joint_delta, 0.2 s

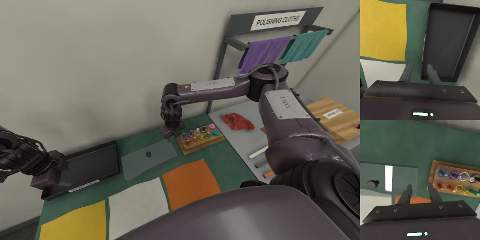R joints 92 36 -105 102 -74 -5 142, 474 -133 135, 8 1 -100, 25 -97 1, 42. L joints 119 62 -131 111 -71 7 46, 434 319 172, 0 0 -100, 100 1 0, 39. Torso joints 802. Base. Camera 129 -29 690, 61 -25 -75, -38 -92 0

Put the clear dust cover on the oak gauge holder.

R550408451478526566534500 L506503504502493503500500 T495 B500500500
